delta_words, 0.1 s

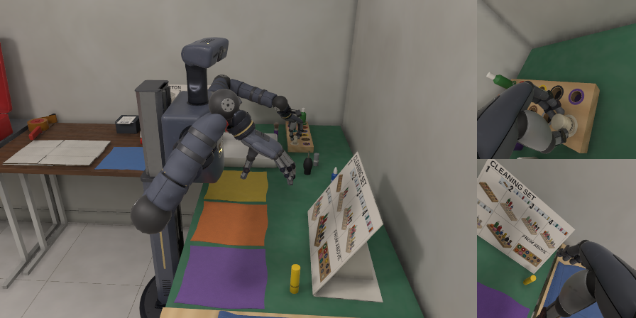R 70 486 871, 0 100 0, 100 0 -8, 96, tips 15 -12 123, 21 106 124, 4 106 125, -13 107 122, -28 104 102. L 280 772 1781, 0 100 0, -76 0 -64, 20, tips 15 -28 124, 24 -63 125, 6 -63 125, -10 -43 56, -22 -41 51. Base. Camera 842, 0 45 89, 100 1 0

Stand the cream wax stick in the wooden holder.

R right 0 L right 0 close 15t500496499i500502499m500502499r500500500l500500500 B500500500
